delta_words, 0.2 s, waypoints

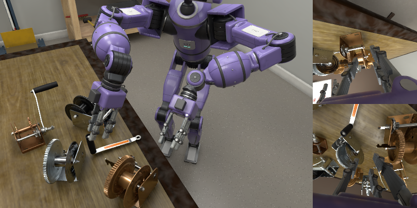R -202 664 664, -35 89 -29, 65 2 -76, 40. L 50 736 680, -41 61 -68, 86 1 -51, 44. Camera 907, 0 64 77, 100 -1 0

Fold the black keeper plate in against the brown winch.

R left 19 down 58 near 48 tipnear 3 cw 3 tipleft 2 L left 32 down 37 near 39 tipnear 5 cw 1 tipleft 3
